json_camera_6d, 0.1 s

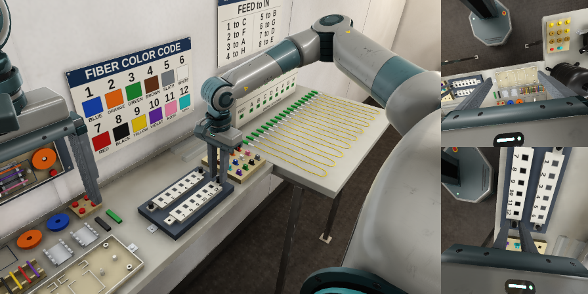R -6 83 898, 0 83 56, -77 -36 53, 27. L -231 99 404, 0 83 56, -65 43 -63, 128. Base. Camera 627, 0 -83 -56
{"right": {"position": [-0.006, 0.083, 0.898], "rotation": [-0.639, 0.431, -0.638, -0.769, -0.362, 0.526], "gripper": 0.027}, "left": {"position": [-0.231, 0.099, 0.404], "rotation": [0.757, 0.369, -0.539, -0.654, 0.426, -0.625], "gripper": 0.128}, "base": [0.000, 0.000, 0.000]}

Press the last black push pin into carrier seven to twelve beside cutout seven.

{"right": {"position": [0.000, 0.049, 0.914], "rotation": [-0.639, 0.431, -0.637, -0.769, -0.361, 0.527], "gripper": 0.027}, "left": {"position": [-0.231, 0.099, 0.403], "rotation": [0.757, 0.370, -0.539, -0.654, 0.426, -0.625], "gripper": 0.128}, "base": [0.000, 0.000, 0.000]}
